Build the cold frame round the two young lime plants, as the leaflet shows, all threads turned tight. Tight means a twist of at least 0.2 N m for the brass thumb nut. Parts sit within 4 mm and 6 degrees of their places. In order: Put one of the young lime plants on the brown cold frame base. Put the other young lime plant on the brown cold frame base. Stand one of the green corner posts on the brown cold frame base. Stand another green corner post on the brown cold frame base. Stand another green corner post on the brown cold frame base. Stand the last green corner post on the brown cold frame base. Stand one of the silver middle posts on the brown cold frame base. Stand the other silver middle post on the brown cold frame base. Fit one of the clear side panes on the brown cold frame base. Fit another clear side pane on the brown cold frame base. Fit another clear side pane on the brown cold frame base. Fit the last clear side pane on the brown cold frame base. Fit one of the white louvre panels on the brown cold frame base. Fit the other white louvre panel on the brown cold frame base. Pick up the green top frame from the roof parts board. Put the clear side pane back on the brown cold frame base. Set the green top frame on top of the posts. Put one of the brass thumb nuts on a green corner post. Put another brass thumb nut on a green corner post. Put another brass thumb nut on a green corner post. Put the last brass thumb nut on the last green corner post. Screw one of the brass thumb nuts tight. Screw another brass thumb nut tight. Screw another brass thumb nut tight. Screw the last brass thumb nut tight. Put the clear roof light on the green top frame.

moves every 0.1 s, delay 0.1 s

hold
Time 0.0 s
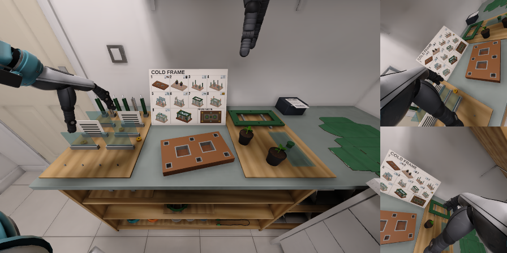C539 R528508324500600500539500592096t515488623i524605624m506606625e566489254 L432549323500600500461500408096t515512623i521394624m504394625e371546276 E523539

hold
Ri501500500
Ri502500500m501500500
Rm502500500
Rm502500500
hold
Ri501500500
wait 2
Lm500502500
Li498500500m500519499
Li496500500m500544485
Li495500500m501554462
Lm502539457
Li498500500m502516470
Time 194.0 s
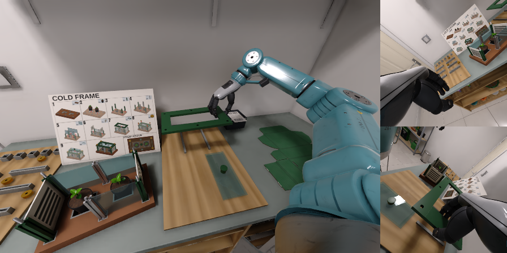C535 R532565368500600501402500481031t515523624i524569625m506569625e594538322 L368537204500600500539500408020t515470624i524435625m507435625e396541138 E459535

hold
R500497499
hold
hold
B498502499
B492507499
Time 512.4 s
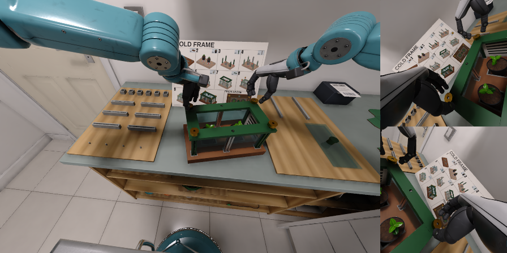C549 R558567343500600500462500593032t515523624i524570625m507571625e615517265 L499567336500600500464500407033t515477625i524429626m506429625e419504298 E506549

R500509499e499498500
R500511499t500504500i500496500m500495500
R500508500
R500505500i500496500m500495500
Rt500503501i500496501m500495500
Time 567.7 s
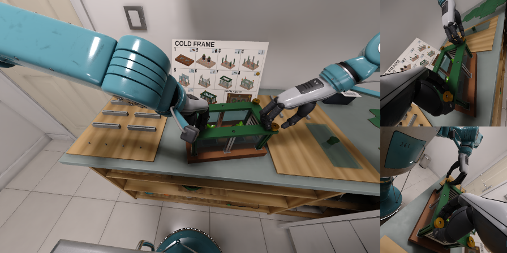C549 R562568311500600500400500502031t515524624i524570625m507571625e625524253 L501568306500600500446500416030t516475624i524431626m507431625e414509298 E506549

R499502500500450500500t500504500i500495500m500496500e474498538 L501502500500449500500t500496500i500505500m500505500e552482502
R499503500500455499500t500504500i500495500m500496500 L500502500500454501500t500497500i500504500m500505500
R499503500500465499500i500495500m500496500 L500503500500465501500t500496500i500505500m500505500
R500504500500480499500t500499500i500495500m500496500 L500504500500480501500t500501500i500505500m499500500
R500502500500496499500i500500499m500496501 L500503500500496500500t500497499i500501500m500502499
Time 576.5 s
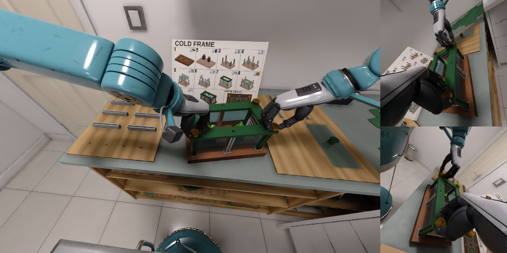C549 R562570311500600500406500535015t511532624i524561625m505562625e627526248 L502570307500600501422500438015t519469623i524438625m505440625e410511297 E506549

hold
Lt493475490
R500499500501502500500 L502500498499503500500
R500499500501513500500 L501500498499512500500
R500499500500524500500 L501500498500521500500
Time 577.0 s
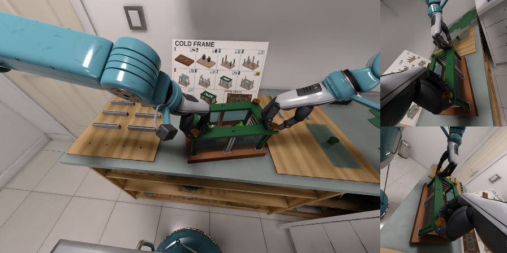C549 R562570312500600500409500541015t512532624i525560625m505562625e627526247 L502570307500600500418500442015t518469624i524438625m506440625e409511297 E506549

R500499500500530500500t513529488i495485494m500487494e503494487 L501500497500525500500
R500499500500530500500 L501500497500525500500t493474490i497516494m500510496
R500499500500520500500 L501500497500517499500
hold
hold
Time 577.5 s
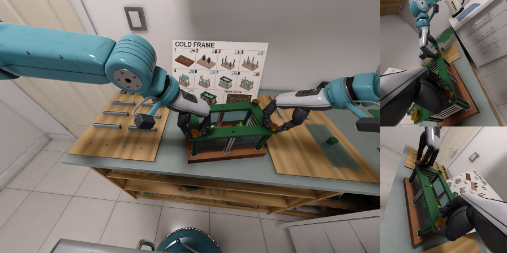C549 R562571312500600500433500574015t512531624i523561625m506561625e629525243 L502571307501600500404501472015t518469624i524438626m505441625e406516298 E506549

Rt514530488 Lt492474489
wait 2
R500499499500512500500 L501500497499494500500
R500499499500524500500 L502500497499488500500
R500499499500529500500t515530487 L502500497500491500500t491474489e504489498
R500499499500527500500e497492504 L501500497500497500500
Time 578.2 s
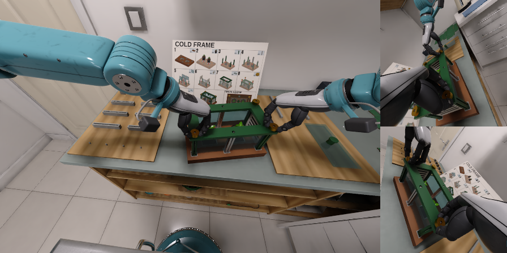C549 R562571312500600500450500586015t510531624i523562625m506562625e629524242 L502571307500600500408500462015t516469624i525438625m505440625e406515298 E506549

R499499498500518500500 L501500498500500500500
R499499498500508500500t519530487i497482493m500490495
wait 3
Rt511515496i498490497m500495498 Lt497487496i498508498m501505498
Rt499500500i499500500m500499500 Lt501500500i500501500m500501500
Rt500499500i500501500m500501500 Lt500501500i500499500m500499500
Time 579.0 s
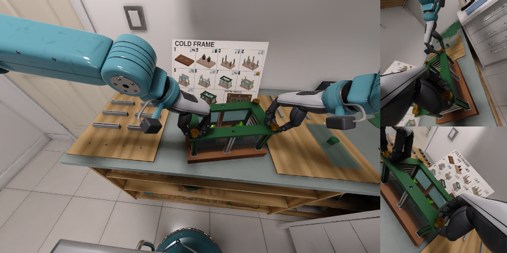C549 R562570312500600501468499595014t509532623i524562625m506560624e628522243 L502570307500600500408500460016t514470624i525438625m505440625e407512297 E506549

Rt501499500i500502500m500501500 Lt499501500i500498500m500498500
Rt502498500i500502500m500501500 Lt499501500i500498500m500497500
Rt502497500i500502500m500502500 Lt499502500i500497500m500497500
Rt504494500i499505499m500506499 Lt500505500i500494500m501493500
Rt505495501i499505500m501508500 L500500499t500504500i499493500m501493500
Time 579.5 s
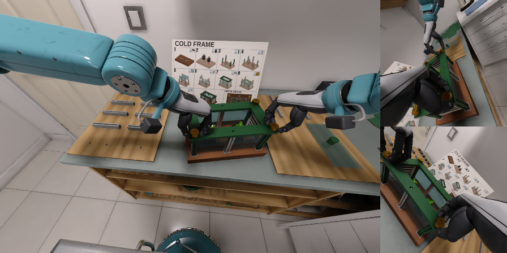C549 R562570312500600500469500595021t509529623i525566626m505563625e628522243 L502570307501600500408501461022t514473624i525436626m505436626e407512297 E506549

Rt504497501i499503500m501507500 Lt501501500
Rt503500501m501502501 Li499498500m501497500
R500499500i500499500m500499501 L500498500i500501500
R500496500 L500496500m501499500
R500493500t501498500i500501500m500501500 L500493500t500502500i500499500
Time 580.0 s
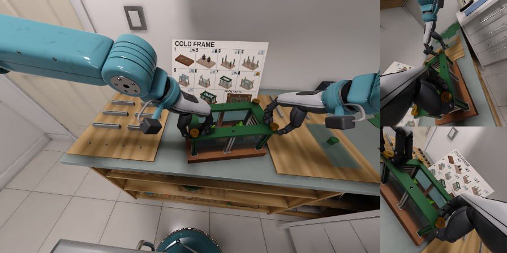C549 R562570312500600500469500595031t514525625i523570626m506570625e628522243 L502570306500600500408500461031t515476624i524430626m506429625e407512297 E506549

R500491500m500501500 L500490500i500499500
R500492500 L500491501
hold
hold
hold
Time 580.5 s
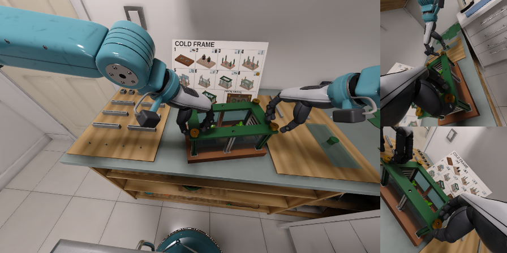C549 R562567312500600500469500595033t515523625i523570626m506571625e628521243 L502566306501600500408501461033t515477624i524429626m507429625e407511296 E506549

R505494501t500497500i500503500m500503500 L498491500
R513490501 L495482501500499501500
R528495502 L484477504500494501500
R541503504 L473477508500489500500
R549510506 L461480511500485500500
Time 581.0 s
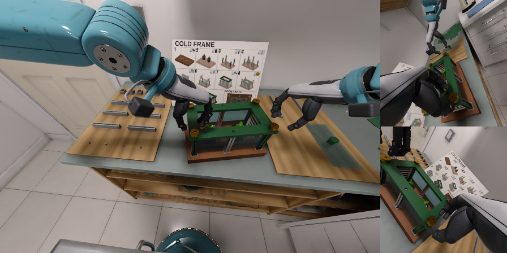C549 R568564312500600500469500595038t515520625i524573626m506574626e629523239 L499560307500600500409500458033t515477624i524429626m507429625e404509294 E506549

R551512506500501500500 L453485513500484500500
R552513505 L449490514500486500500e464508472
R552514505 L448493515500487500500e465510470
R552515506 L448495515500486501500
R552515506500501499500 L448496514499485501500
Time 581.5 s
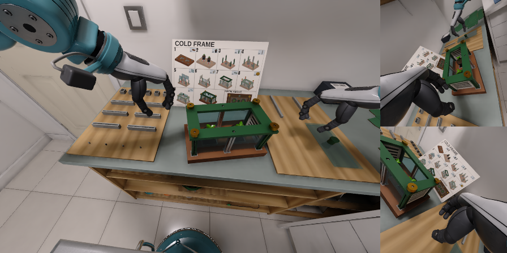C549 R592569314499600500469499595039t515520625i524573626m506574626e633532227 L478553313501600500422501438033t515477624i524429626m507429625e385511280 E506549

R551515505 L448496515499486501500
R551516505 L448496515500488501500
R550518505 L448496515500489501500
R548522505 L449496515500489501500
R542526505 L454497513500487501500
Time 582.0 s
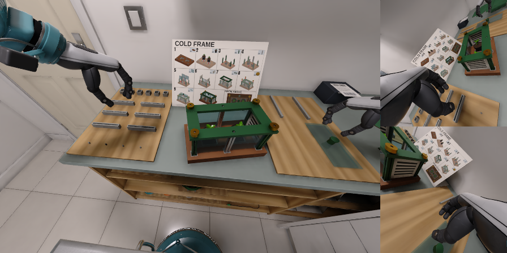C549 R622579317499600500470500595039t515520625i524573626m506574626e633536224 L447551322501600500441500419033t515477624i524429626m507429625e372521266 E506549

R535529504500501499500 L462499511500486501500
R522526503e500499507 L475501507500488501500
R510520501e501499505 L487503504500491500500
R503510501e500499502 L495503501501494500500
R501505500
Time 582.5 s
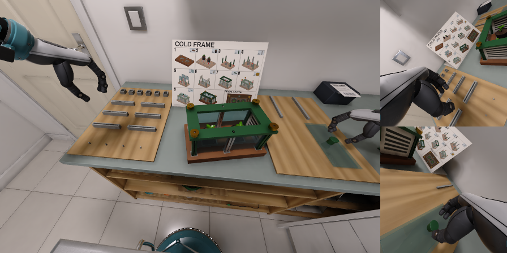C549 R637592319500600500471500596039t515520625i524573626m506574626e633536227 L430551327501600500459500409033t515477624i524429626m507429625e368526259 E506549

hold
L501499500
hold
R500502500
R500507499
